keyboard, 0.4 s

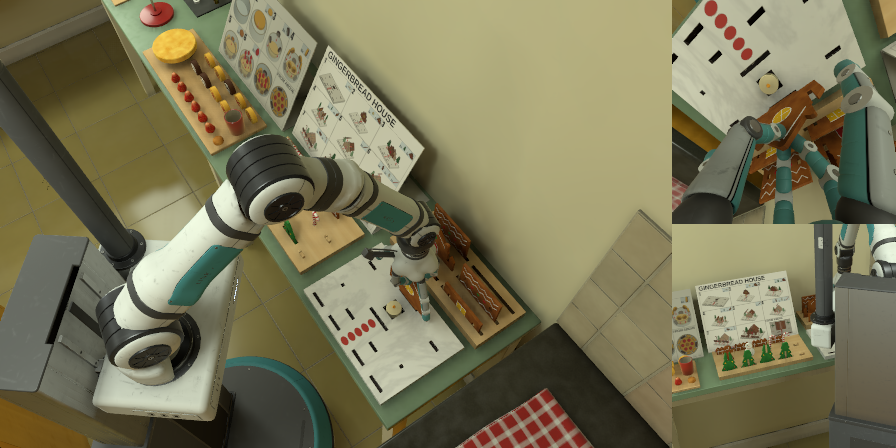R 103 1227 566, 2 100 1, 84 -2 54, 5, tips 0 -10 144, 89 -29 145, 7 9 144, -7 9 145, -91 -30 145. Base. Camera 1370, -5 86 50, 100 6 0

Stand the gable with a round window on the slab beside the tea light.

> a1 f2 x5
